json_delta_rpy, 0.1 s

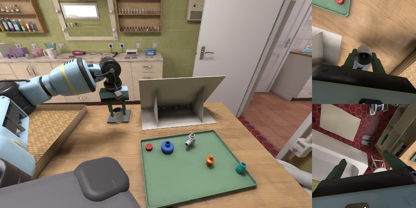R 355 -336 254, 0 0 -100, 0 100 0, 110. L 377 536 129, -1 0 -100, -88 47 1, 43. Base. Head 48 32. Camera 187 66 473, 57 63 -53, 74 -67 0

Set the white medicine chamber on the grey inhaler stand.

{"left": {"position": {"x": 5.7, "y": 22.9, "z": -1.6}, "rotation": {"roll": 0.0, "pitch": 0.0, "yaw": 3.5}, "grip": 0.30}}
